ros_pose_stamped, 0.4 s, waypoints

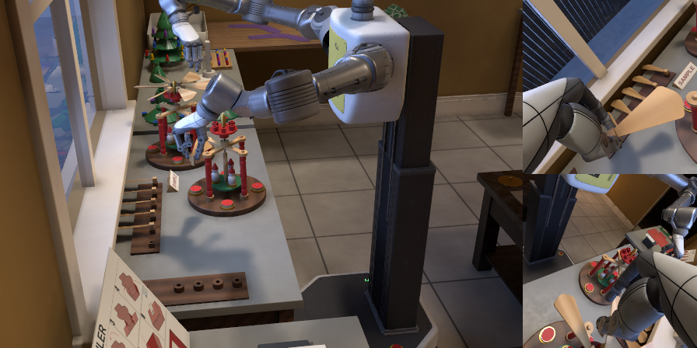R 543 -335 352, 1 -2 -100, -42 91 -2, 14, tips 15 30 135, 16 72 136, 7 47 80, -11 44 71. L 565 164 254, -3 -2 -100, -93 36 2, 2, tips 16 -38 134, 17 -63 135, 7 -49 68, -11 -47 60. Base. Camera 543 1747 1015, -9 -88 -47, -99 12 -2
right_pose: {position: {x: 0.5426, y: -0.3353, z: 0.3519}, orientation: {x: -0.213, y: 0.977, z: -0.009, w: 0.002}}
right_gripper: {position: 0.0136}
right_thumb: {thumb_x: 0.0151, thumb_y: 0.0296, thumb_z: 0.1346}
right_index: {index_x: 0.0164, index_y: 0.0716, index_z: 0.1355}
right_middle: {middle_x: 0.0072, middle_y: 0.0472, middle_z: 0.0795}
right_ring: {ring_x: -0.0106, ring_y: 0.0436, ring_z: 0.0713}
left_pose: {position: {x: 0.5652, y: 0.1639, z: 0.2539}, orientation: {x: 0.566, y: -0.825, z: 0.002, w: 0.017}}
left_gripper: {position: 0.0018}
left_thumb: {thumb_x: 0.0164, thumb_y: -0.0379, thumb_z: 0.1343}
left_index: {index_x: 0.0173, index_y: -0.0631, index_z: 0.1350}
left_middle: {middle_x: 0.0072, middle_y: -0.0487, middle_z: 0.0678}
left_ring: {ring_x: -0.0108, ring_y: -0.0469, ring_z: 0.0603}
base: {forward: 0.0000, left: 0.0000, turn_left: 0.000}

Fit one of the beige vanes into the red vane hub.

right_pose: {position: {x: 0.5425, y: -0.3355, z: 0.3520}, orientation: {x: -0.213, y: 0.977, z: -0.009, w: 0.002}}
right_gripper: {position: 0.0133}
right_thumb: {thumb_x: 0.0147, thumb_y: 0.0297, thumb_z: 0.1346}
right_index: {index_x: 0.0163, index_y: 0.0714, index_z: 0.1355}
right_middle: {middle_x: 0.0071, middle_y: 0.0473, middle_z: 0.0798}
right_ring: {ring_x: -0.0106, ring_y: 0.0437, ring_z: 0.0705}
left_pose: {position: {x: 0.5428, y: 0.1266, z: 0.2815}, orientation: {x: 0.366, y: -0.930, z: 0.006, w: 0.023}}
left_gripper: {position: 0.0000}
left_thumb: {thumb_x: 0.0155, thumb_y: -0.0490, thumb_z: 0.1313}
left_index: {index_x: 0.0191, index_y: -0.0526, index_z: 0.1313}
left_middle: {middle_x: 0.0071, middle_y: -0.0482, middle_z: 0.0681}
left_ring: {ring_x: -0.0108, ring_y: -0.0463, ring_z: 0.0604}
base: {forward: 0.0000, left: -0.0001, turn_left: 0.000}
